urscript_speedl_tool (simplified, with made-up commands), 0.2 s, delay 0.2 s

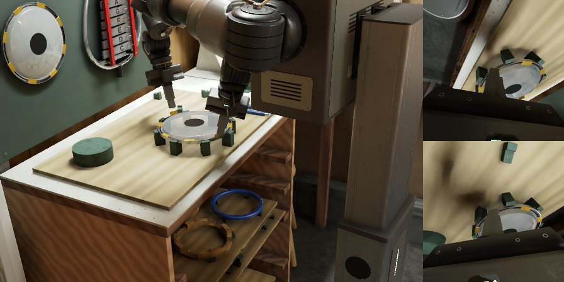R -151 580 1492, 18 96 -23, 92 -8 39, 0. L 5 582 1282, -21 94 27, -96 -26 14, 0. Base. Camera 1576, -2 43 90, 100 4 0

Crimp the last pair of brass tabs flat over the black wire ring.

right: speedl(in_tool([-0.033, 0.007, 0.046, -0.01, -0.01, -0.01]), a=5)
right: rq_move(255)
left: speedl(in_tool([-0.020, 0.021, 0.039, 0.00, 0.00, 0.00]), a=5)
left: rq_move(255)
set_base([0.000, 0.000, 0.00])
